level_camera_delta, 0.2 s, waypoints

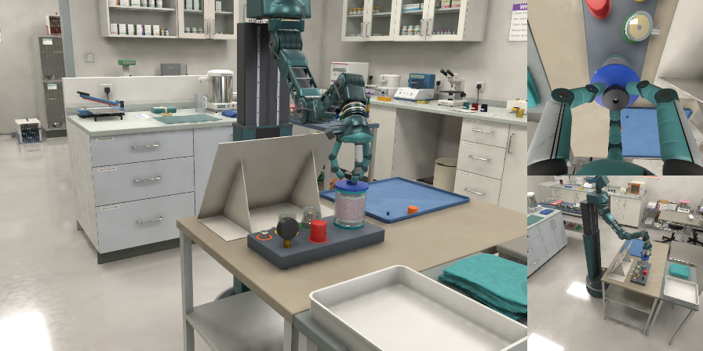R 242 324 1220, 0 100 0, -10 0 100, 38, tips 0 -27 153, 24 14 153, -24 14 153. Base. Camera 508, 0 26 97, 100 -1 0

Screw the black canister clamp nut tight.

R500500500501524500482t500505498i494496497m508495497 B500500500
